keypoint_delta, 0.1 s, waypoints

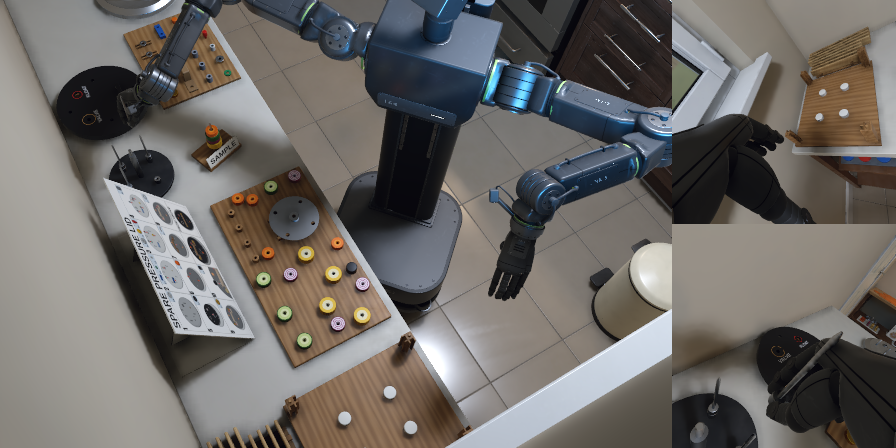R -503 1345 1008, -18 96 -22, -76 1 65, 6, tips 12 29 104, 21 47 106, 5 49 105, -9 36 47, -18 35 42. L 358 1200 529, 0 100 0, 34 0 94, 81, tips 13 10 103, 18 -89 104, 3 -90 105, -11 -90 102, -24 -88 86. Base. Camera 1515, 2 88 47, 100 -2 0

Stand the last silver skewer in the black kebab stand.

R500500501495501505504500496t503515495i497492497m499495498r501499500l501499501 L499499502501501499501500499 B517520501
